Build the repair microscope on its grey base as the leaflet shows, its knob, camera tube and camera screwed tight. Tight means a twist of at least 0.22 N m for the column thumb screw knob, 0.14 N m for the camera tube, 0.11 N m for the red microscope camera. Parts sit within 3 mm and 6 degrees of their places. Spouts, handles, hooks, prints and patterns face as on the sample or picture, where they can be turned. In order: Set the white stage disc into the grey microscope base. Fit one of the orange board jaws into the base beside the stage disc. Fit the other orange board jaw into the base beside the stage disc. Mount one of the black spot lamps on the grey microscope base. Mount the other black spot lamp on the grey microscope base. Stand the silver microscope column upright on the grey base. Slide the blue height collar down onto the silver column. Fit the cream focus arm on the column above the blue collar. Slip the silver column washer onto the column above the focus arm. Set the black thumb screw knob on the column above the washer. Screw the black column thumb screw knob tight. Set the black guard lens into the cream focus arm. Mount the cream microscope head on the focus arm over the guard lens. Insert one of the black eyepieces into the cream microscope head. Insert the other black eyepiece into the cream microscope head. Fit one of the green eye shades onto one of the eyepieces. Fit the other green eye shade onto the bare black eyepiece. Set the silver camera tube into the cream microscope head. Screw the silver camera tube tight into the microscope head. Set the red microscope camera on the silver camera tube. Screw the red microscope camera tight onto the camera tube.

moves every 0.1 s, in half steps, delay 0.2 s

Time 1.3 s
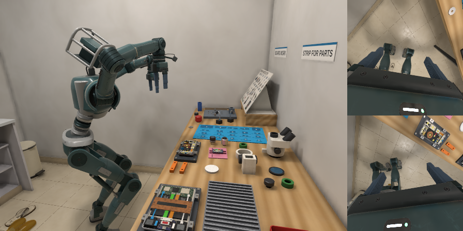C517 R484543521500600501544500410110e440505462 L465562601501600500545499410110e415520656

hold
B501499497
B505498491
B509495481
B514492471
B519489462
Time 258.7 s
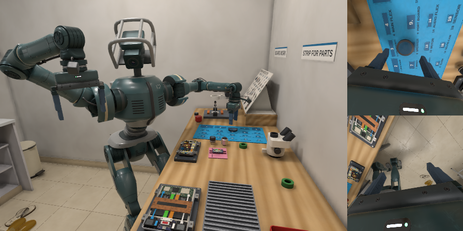C517 R431543396501600500419500442110e366504431 L592608550500600500444500417083e543556606

L500522500498500498500
L500544500
L500554500498500498500
L500550500e502504498
L500540500e500504500
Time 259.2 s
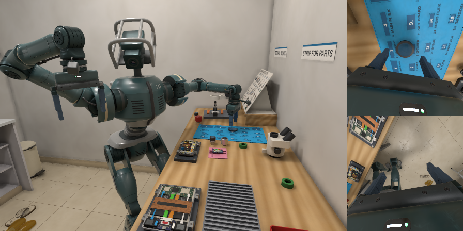C517 R431543396501600500419500442110e366504431 L592613550500600499444500417083e542556607

L500530500e500504500
L500516500
hold
hold
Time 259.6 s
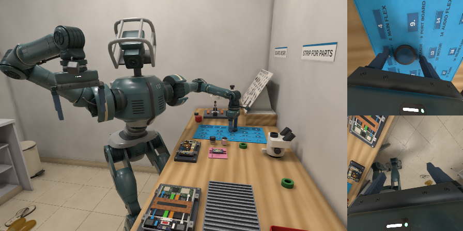C517 R431543396501600500419500442110e366504431 L592622550501600499444499417083e542557607

L500502500500500500460
L500502500500500500460
L500500500500500500460
L500500498500500500460
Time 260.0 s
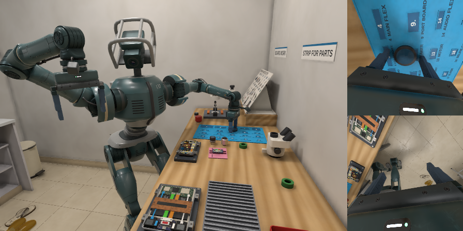C517 R431543396501600500419500442110e366504430 L592622550501600499444500417076e542557606

L500500500500500500460
L500500500500500500490
L500500500500500500490
L500500500500500500490
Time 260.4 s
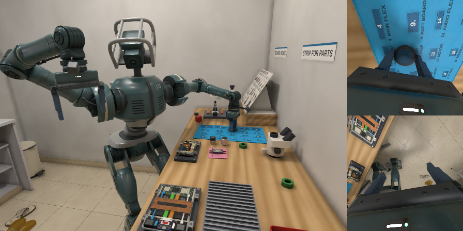C517 R431543396501600500419500442110e366504431 L592622550501600499444500417057e543557606

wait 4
L500484500
L500466498
L496456480
L489460459
L484482434502502502500
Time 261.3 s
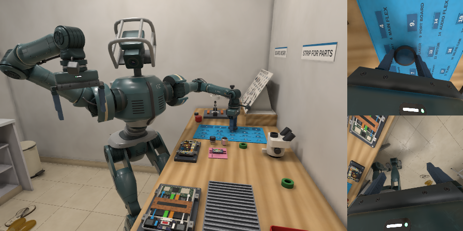C517 R431543396501600500419500442110e366504431 L592617550501600499444500417057e542556607

L479504421504500501500e557496461
L482512432504500501500e550502463
L489508457e532498475
L495502477e516496487
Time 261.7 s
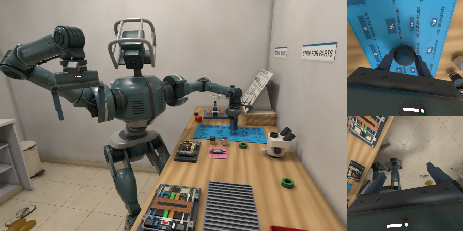C517 R431543396501600500419500442110e366505431 L589615536500600502444502417057e551555601

L495502487
L498500492
L500502498
hold
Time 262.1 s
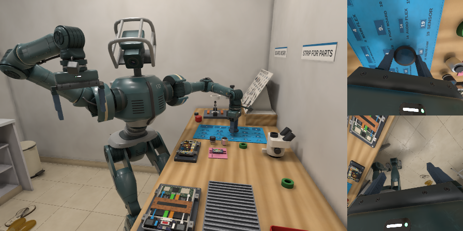C517 R431543396501600500419500442110e366504431 L587615531500600502444501417057e555555598

L500500500
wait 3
L500514500
L500528500
L500528500500500498500
L500520500
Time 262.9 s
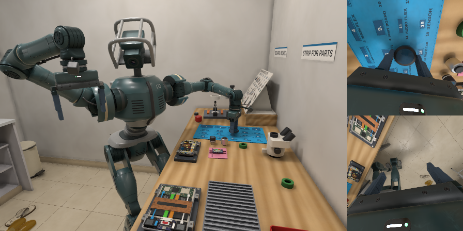C517 R431543396501600500419500442110e366504430 L587617531500600502444501417057e556555598

L500514500
L500512500
hold
hold
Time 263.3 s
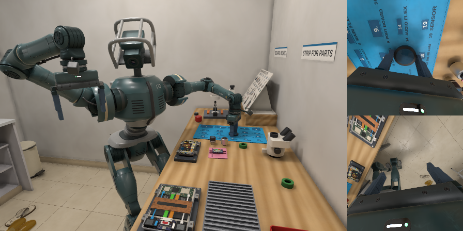C517 R431543396501600500419500442110e366504430 L588621531501600501444502417057e556554597

hold
L500502500
hold
hold
L500502500500500500518
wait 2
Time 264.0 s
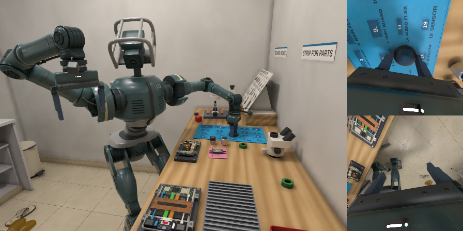C517 R431543396501600500419500442110e366504430 L588622531501600501444502417057e556554597

hold
hold
hold
hold
hold
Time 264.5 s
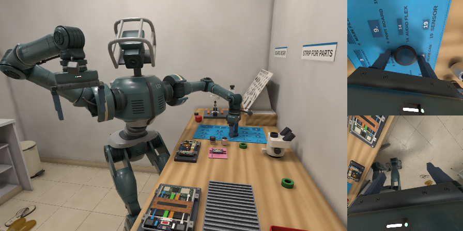C517 R431543396501600500419500442110e366504430 L588622531501600501444502417074e556554597

L500500498500500500460
L500498498500500500460
L500498500500500500460
L500498500500500500460
L500500500500500500460
L500500500502500500490
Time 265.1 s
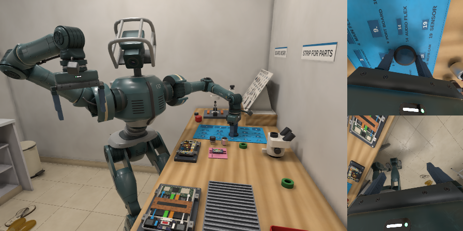C517 R431543396501600500419500442110e366504430 L588622531501600501443501418057e556554597

L500500500502500500490
L500500500500500500490
hold
hold
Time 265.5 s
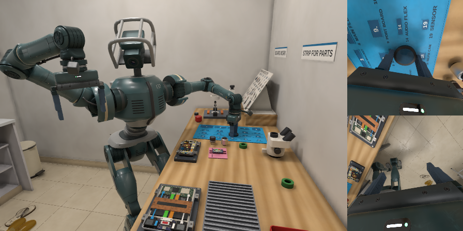C517 R431543396501600500419500442110e366504431 L588622531501600502444502418057e556554597

hold
L500500500500500500510
L500500500500500500509
hold
hold
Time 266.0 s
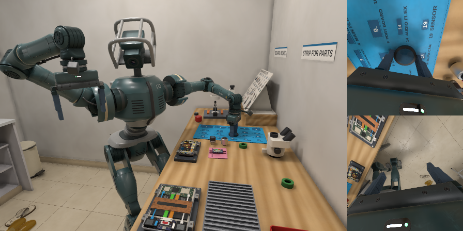C517 R431543396501600500419500442110e366504431 L588622531501600502443502418060e556554597

hold
L500498500496500501500
hold
hold
hold
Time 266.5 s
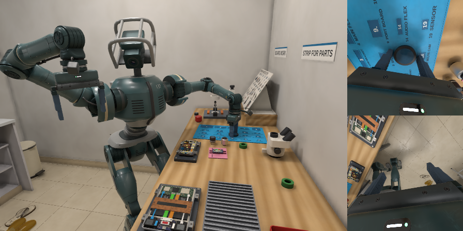C517 R431543396501600500419500442110e366504431 L588621531501600500443500418066e556554597

L500500500500500498460
L500500500500500498460
L498500500500500500460
L500500500500500502490
L500500500500500500490
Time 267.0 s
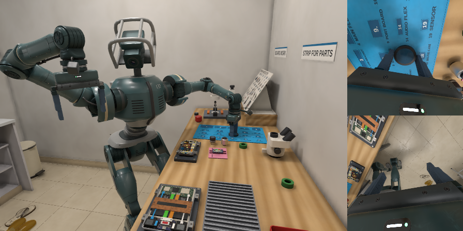C517 R431543396501600500419500442110e366504430 L588621531502600500443501418057e555554598

L500500500500500500490
hold
hold
hold
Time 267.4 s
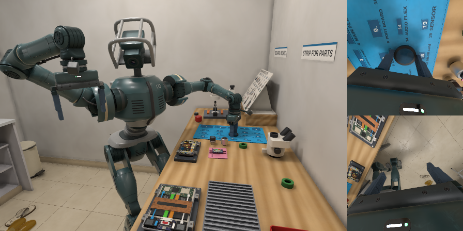C517 R431543396501600500419500442110e366504430 L587621531501600500443500418057e555554598

hold
L500482500
L500462500
L500438500
L500424500e496508503
L500430500e500510500
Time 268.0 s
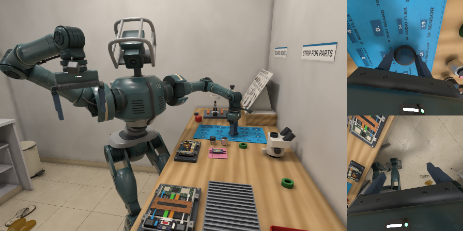C517 R431543396501600500419500442110e366504430 L587618531501600500443500418057e555554598

L500448500
L500472500
L500490500
hold
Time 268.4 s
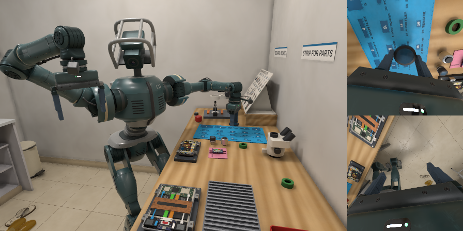C517 R431543396501600500419500442110e366504431 L587604531501600500443500418057e554556599

hold
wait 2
L502502498
hold
hold
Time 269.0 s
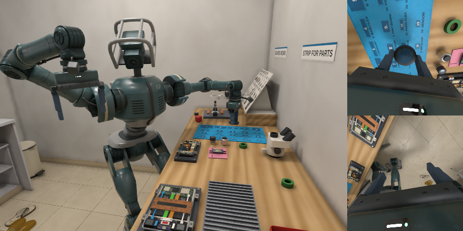C517 R431543396501600500419500442110e366504431 L587602531501600500443500418057e555556598

hold
B497501503
B487503512
B473505524
B460507537
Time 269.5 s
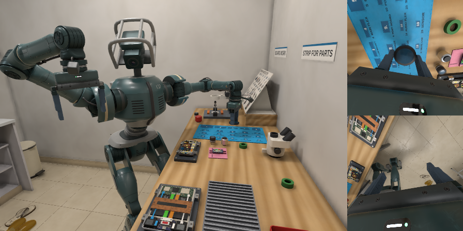C517 R432543396501600500419500442110e366504431 L587603531501600500444500417057e554556599

B449508546
B442510553
B438510557
B438510557
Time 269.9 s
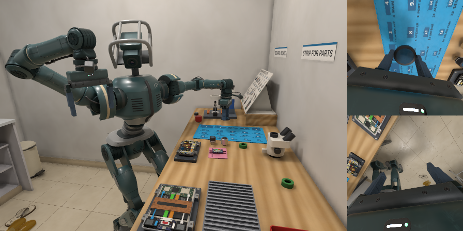C517 R437543409500600500425500434110e368504436 L578603558501600500452500412057e539555622

B442509553
B449508547
B459507538
B472505526
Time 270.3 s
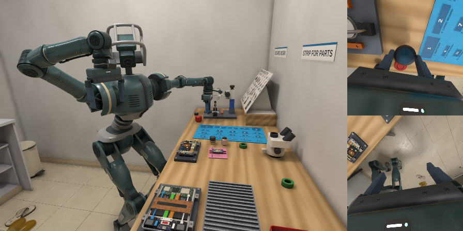C517 R441543431500600500437500423110e369504447 L557603601501600500467500406057e508556658

B487503513
hold
hold
hold
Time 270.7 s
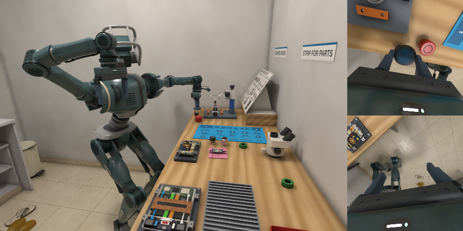C517 R442543443501600500443500418110e369504452 L544603622501600500475500403057e490556674

hold
hold
L500476500
L502448500500498500500
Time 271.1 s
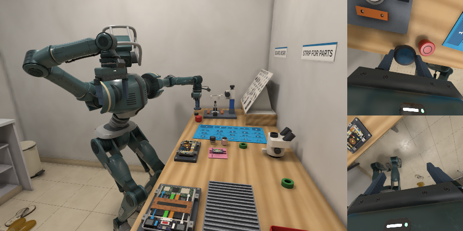C517 R443543442501600500443500418110e369504452 L544603621501600500475500403057e491556674

L506418501
L516404507500496498500
L543412520500496498500
L570432532500496498500
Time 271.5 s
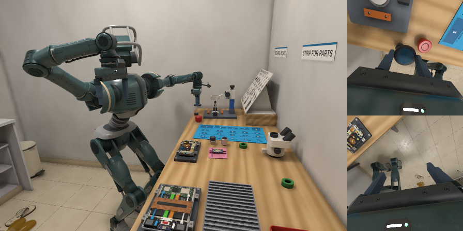C517 R443543442501600500443500418110e369504452 L545593621501600500476500403057e492555673

L590460540502496500500
L597482545502496498500
L602496546502496498500
L597500545
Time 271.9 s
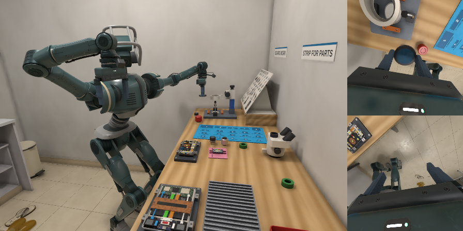C517 R443543442501600500443500418110e369504452 L557578627502600500479500402057e501552669

L577502535502498498500
L550502524501498496500
L530502514
L516502507
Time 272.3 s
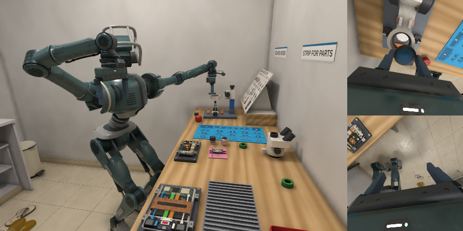C517 R443543442501600500443500418110e369504452 L576577636502600499481500402057e510550663

L507502503
L502500502
L502500502
hold
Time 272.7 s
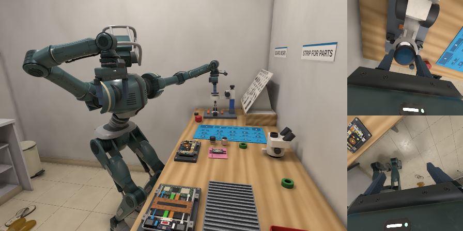C517 R443543442501600500443500418110e369504452 L581577638504600500481501402057e512549662

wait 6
L500498498
hold
hold
hold
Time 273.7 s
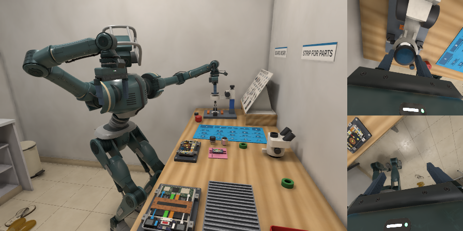C517 R443543442501600500443500418110e369504452 L581577638504600500481501402057e512549661

L502512502
L502522502500502502500
L502520502
L502514500
L500510500
